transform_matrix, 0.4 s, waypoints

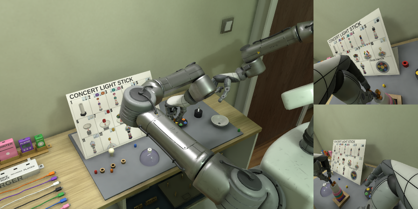R 590 -219 215, -19 68 -71, 96 27 0, 33, tips 13 17 134, 17 85 135, 7 47 80, -11 43 71. L 604 7 180, 3 1 -100, -86 -51 -3, 0, tips 16 -38 134, 18 -59 135, 7 -48 68, -12 -47 60. Base. Camera -137 686 986, 64 -50 -59, -60 -80 3
right matrix: -0.196 0.962 -0.193 0.590 0.680 0.275 0.680 -0.219 0.706 0.002 -0.708 0.215; gripper: 0.033; thumb: 0.013 0.017 0.134; index: 0.017 0.085 0.135; middle: 0.007 0.047 0.080; ring: -0.011 0.043 0.071
left matrix: 0.514 -0.857 0.029 0.604 -0.858 -0.514 0.014 0.007 0.002 -0.032 -0.999 0.180; gripper: 0.000; thumb: 0.016 -0.038 0.134; index: 0.018 -0.059 0.135; middle: 0.007 -0.048 0.068; ring: -0.012 -0.047 0.060
base: 0.000 0.000 0.000

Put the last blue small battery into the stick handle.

right matrix: -0.196 0.962 -0.193 0.590 0.681 0.275 0.679 -0.219 0.706 0.001 -0.709 0.215; thumb: 0.013 0.016 0.134
left matrix: 0.514 -0.857 0.028 0.603 -0.858 -0.514 0.014 0.009 0.002 -0.032 -0.999 0.180; thumb: 0.016 -0.052 0.129; index: 0.020 -0.046 0.130; middle: 0.007 -0.048 0.069; ring: -0.011 -0.047 0.060
